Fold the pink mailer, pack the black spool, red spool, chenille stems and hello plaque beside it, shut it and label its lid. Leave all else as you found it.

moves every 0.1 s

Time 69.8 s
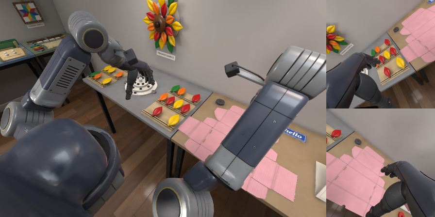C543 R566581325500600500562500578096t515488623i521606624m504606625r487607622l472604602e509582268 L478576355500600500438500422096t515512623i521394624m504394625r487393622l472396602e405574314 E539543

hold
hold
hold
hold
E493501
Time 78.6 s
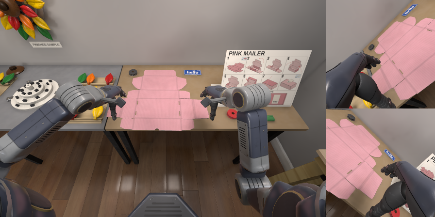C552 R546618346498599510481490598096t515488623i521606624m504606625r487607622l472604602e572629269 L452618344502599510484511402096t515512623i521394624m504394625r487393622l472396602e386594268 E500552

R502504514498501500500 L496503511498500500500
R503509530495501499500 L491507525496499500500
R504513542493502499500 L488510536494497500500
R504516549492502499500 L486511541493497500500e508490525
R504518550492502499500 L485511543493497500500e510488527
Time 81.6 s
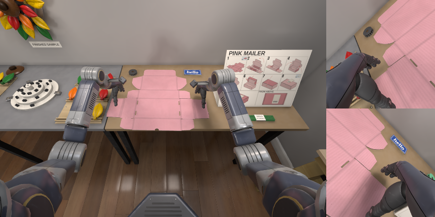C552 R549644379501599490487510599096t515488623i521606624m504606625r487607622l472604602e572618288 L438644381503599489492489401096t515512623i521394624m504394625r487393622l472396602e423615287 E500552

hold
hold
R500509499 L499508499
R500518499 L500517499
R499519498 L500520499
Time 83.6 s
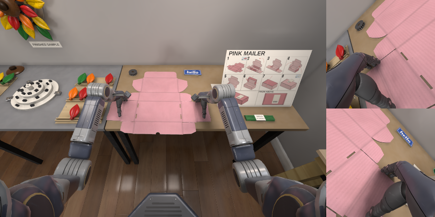C552 R551655369501600491486509599096t515488623i521606624m504608625r487607622l472604602e571625278 L442655370502600491494491401096t515512623i521394624m504393625r487393622l472396602e427624277 E500552

R508501474m500495501 L507501473m500503501
R508501474e501508480 L508501472
R508501474499499500500m500496501 L507501472498499500500
R507502474 L507501473m500504501
R507502476m500496500 L507501474
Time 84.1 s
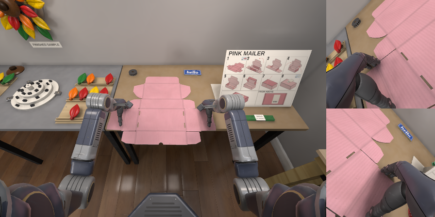C552 R555655357501600491485509598096t515488623i521606624m504607626r487607622l472604602e570631266 L446655356502600490495491401096t515512623i521394624m504393625r487393622l472396602e431630265 E500552

R506501480 L506501479
R504499486 L504499485
R502489494 L500489494
R500477500 L497477502499499499500m500503500
R492471500500499500500m500501500 L495472507498497496500m500499499
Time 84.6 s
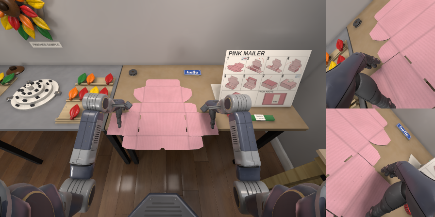C552 R556649353501600490485510598096t515488623i521606624m504603626r487607622l472604602e569631263 L447649352504599489496489401096t515512623i521394624m504397626r487393622l472396602e432631263 E500552

R481474495502497500500m500503500 L494474507496496493500m500498499
R468487485503496501500 L494482507495494490500m500497499
R459499477504496501500 L495490506494492487500
R454503475505496501500 L495493506493491486500m500499500
R453504475506495502500 L495494506493491486500
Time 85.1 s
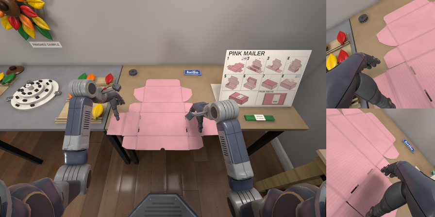C552 R536645343500600498477502597096t515488623i521606624m504606626r487607622l472604602e564633258 L445641356527594480506478403096t515512623i521394624m504394625r487393622l472396602e428626273 E500552

R454505475506495502500 L496495506493491486500
R455505475505495501500 L496495506494491487500
R454504475505495501500 L496495506494491487500e494493509
R454504475505495502500 L496495506493491486500
R457505476505496502500 L496495506493491486500
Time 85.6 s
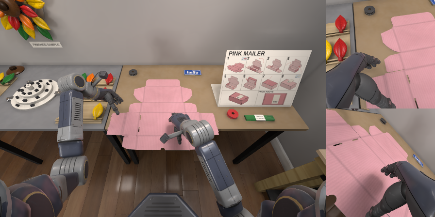C552 R511647330497600508468492595096t515488623i521606624m504606626r487607622l472604602e557636243 L443638360555580476514463408096t515512623i521394624m504393625r487393622l472396602e426623278 E500552

R461505478505496501500 L496495505493491487500
R469503483504496501500 L497495505493491487500
R478502487502497501500 L497495505494491487500
R489501493501499501500 L497496505494491487500
L497496505493491486500
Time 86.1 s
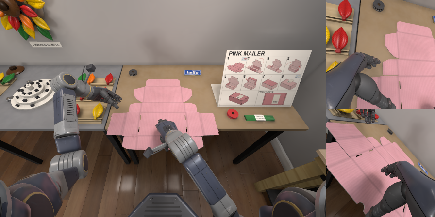C552 R498649323495599513464486592096t515488623i521606624m504606626r487607622l472604602e556635238 L442635363577560479518448417096t515512623i521394624m504393625r487393622l472396602e425621281 E500552

L497495505493491486500
R501500499 L497495505493491487500
L497496504493491487500
L497496504493491487500
L498496504494491487500
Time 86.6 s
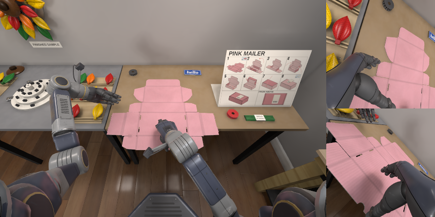C552 R498649323495599513464486592096t515488623i521606624m504606626r487607622l472604602e556635238 L441632366593535487515433428096t515512623i521394624m504393625r487393622l472396602e425619284 E500552

L498495505494491486500
L498496504493491486500
L498496504493491487500
L498496504493491487500
L499495504493491486500
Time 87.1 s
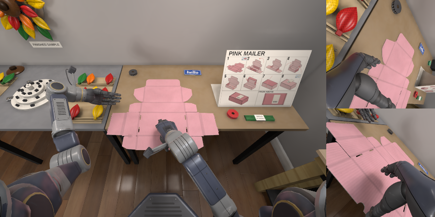C552 R498649323495599513464486592096t515488623i521606624m504606626r487607622l472604602e556635238 L440629370600508501507421439096t515512623i521394624m504393625r487393622l472396602e426619284 E500552

L499495504493491486500
L499496504493491487500
L499496504493491487500
L499496504494491487500
L499495503494491486500
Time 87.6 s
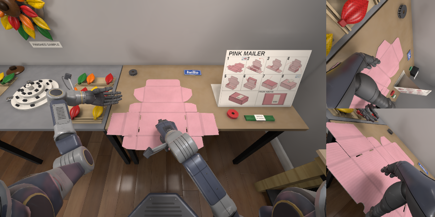C552 R498649323495599513464486592096t515488623i521606624m504606626r487607622l472604602e556635238 L439626373597484519495414450096t515512623i521394624m504393625r487393622l472396602e428621283 E500552

L500497504493491486500
L502504507494491488500
L503512509495493490500
L504517510497496494500
L504518509
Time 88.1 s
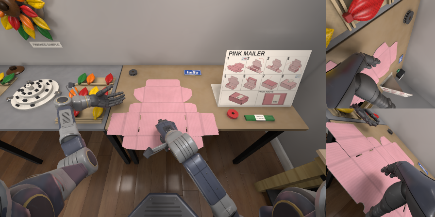C552 R498649323495599513464486592096t515488623i521606624m504606626r487607622l472604602e556635238 L439631379589469532485411456096t515512623i521394624m504393625r487393622l472396602e431622283 E500552

L503511504
L502503500
hold
L501499499
hold
Rt517508502i501507497m500503499r500501500
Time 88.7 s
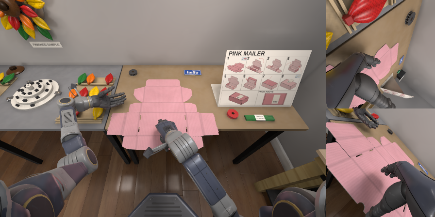C552 R498649323495599513464486592096t515488623i521606624m504606626r487607622l472604602e556635238 L440633380589469532485411456096t515512623i521394624m504393625r487393622l472396602e431621283 E500552

Rt548539497i502520490m500515497r499508497l499502499
Rt559569480i504529482m500527492r498521491l496506496
Rt539589460i505531476m500538482r496526486l492512490
Rt497582454r496527481l491514487
Rt478553469l492513486
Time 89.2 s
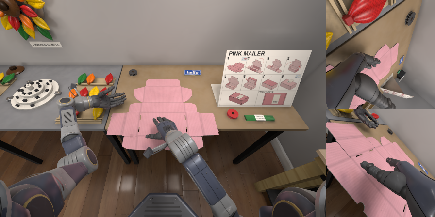C552 R498649323495599513464486592048t578579589i526639603m504645610r484634608l465614596e556635238 L439633380589469532485411456096t515512623i521394624m504393625r487393622l472396602e431621283 E500552

Rm501508492r499510491l495509490
Ri500503496r499505495
Rt496502499m500504496
hold
hold
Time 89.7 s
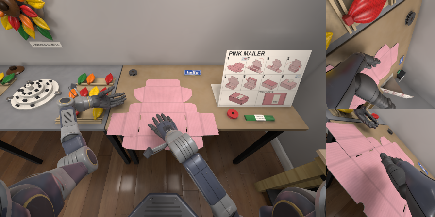C552 R498649323495599513464486592028t555604575i526640601m504653602r482645597l461620589e556635238 L439633380589469532485411456096t515512623i521394624m504393625r487393622l472396602e431621283 E500552

Re496500498
hold
Re494500496
Re492499495
Re490499494
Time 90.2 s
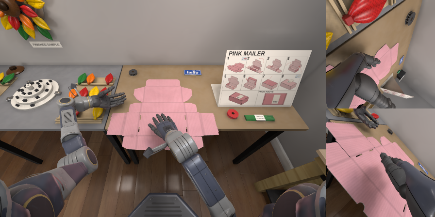C552 R498649323495599513465486593028t555604575i526640601m504653602r482645597l461620589e553635236 L439633380589469532485411456096t515512623i521394624m504393625r487393622l472396602e431621283 E500552

Re487499491
R500505501502500501500e478495479
R498516502506500503500e472490464
R497528502510500503500
R498535503512501503500
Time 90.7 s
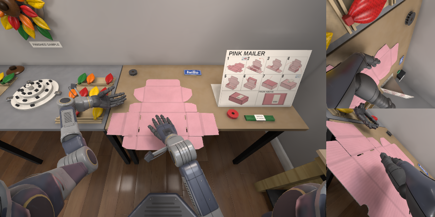C552 R497656325492598521465478591028t555604575i526640601m504653602r482645597l461620588e542631221 L440633380589469532485411456096t515512623i521394624m504393625r487393622l472396602e431621283 E500552

R498535504511501504500
R499530503510500504500
R499524502508500503500
R500517501
R500512500502500500500
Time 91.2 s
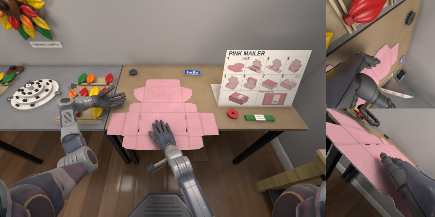C552 R496671327487593535467463587028t556604575i526641601m504653602r482645597l461620588e540628214 L439633380589469532485411456096t515512623i521394624m504393625r487393622l472396602e431621284 E500552

R501508501505500500500
R501507502509500500500i501502497
R501507504512500500500
R501508506514500500500i501502497
R500507506515500499500t499501500i501502496
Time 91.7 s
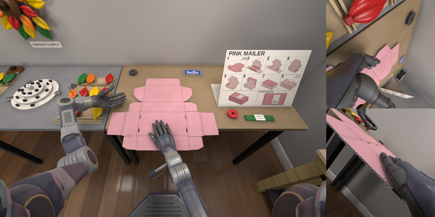C552 R496674330486584552468447578029t556604574i527642599m504653602r482645597l461620588e538627212 L440633380589469532485411456096t515512623i521394624m504393625r487393622l472396602e431621284 E500552

R500507506516500499500i501502496
R500506507516500500500i501502496e494502508
R501505507515501500500i501502495e499505512
R502504507514501500500t501500500e499505513
R502503506511500500500i500501498 L505499501
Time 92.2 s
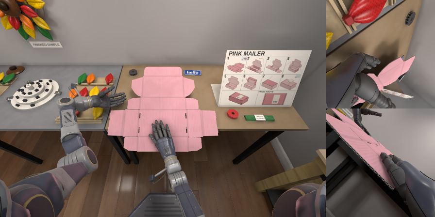C552 R496677333486568572468428562029t555604574i527644597m504653602r482645597l461621588e535628216 L440633380589469532485411456096t515512623i521394624m504393625r487393622l472396602e431621284 E500552

R502502504507500499500t501499500i499500501 L516499507500501500500
R501501502504500500500 L527499513500503500500
R501500501502500500500t500500501 L535498518501503500500
Rt499500501i500499501 L538498520501503500500
L537498519500503500500
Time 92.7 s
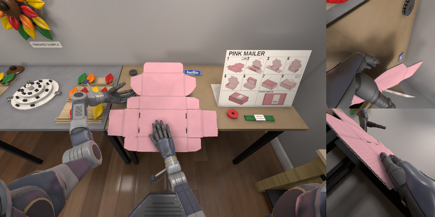C552 R496677335487560579468422554030t556604574i526644597m504653602r482645597l461621588e535629219 L454633388591468528483412456096t515512623i521394624m504393625r487393622l472396602e434618289 E500552

Rt499500500 L533498517500503500500
L527499513500502500500
R500499499498500500500 L519499509500501500500
R500498496493500500500t499501500
R500496493488500500500t501500500l499502497
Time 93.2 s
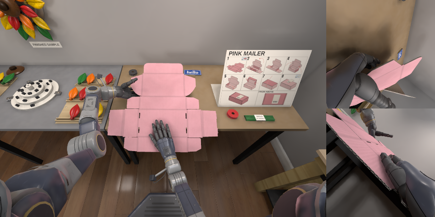C552 R496677335487564576468425558029t555604574i527643597m504653602r482645597l461621588e535628217 L466633394592468524481412457096t515512623i521394624m504393625r487393622l472396602e437613295 E500552

R500494491484500499500t499500500 L500499498
R501493490482501499500t500500501
R501493491482501499500
R501495492482500499500t501500500
R501498493482500499500
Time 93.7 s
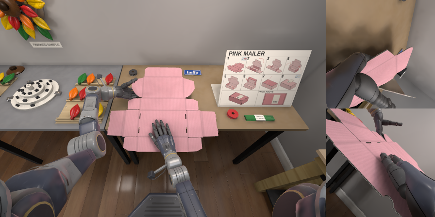C552 R496674330489585552467447578031t555604575i527644596m504655600r482646597l460621588e536626212 L466633394592468524481412457096t515512623i521394624m504393625r487393622l472396602e438614295 E500552

R501501493481501498500
R501503494480501497500m500497504r501498502
R501506494480500497500t501500500i500498503 L500498497503502500500
R502509494480500497500m500494507l500502497 L499495491509506499500
R502512495482500497500i500496505m500492510 L499492485513509498500
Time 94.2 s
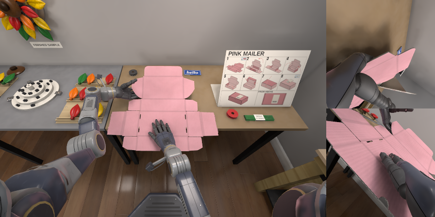C551 R496672327492596528466471589035t557604574i527647592m504659594r482649592l460622586e534627216 L466632393592466518478415452096t515512623i521394624m504393625r487393622l472394601e437613296 E500552

R501514496486500498500t498501500l500501497 L499491482515510498500i500501500
R501515497489500498500t499500500i500495507m500491510r500494507 L499492482515511499500l500502501
Ri500494508m500490512l499501497 L499493483514511501500
Rr500493508l499501497 L499495484513512504500l500502501
Ri500493509m500490512r500491510l499501497 L499497484512512505500l500503502
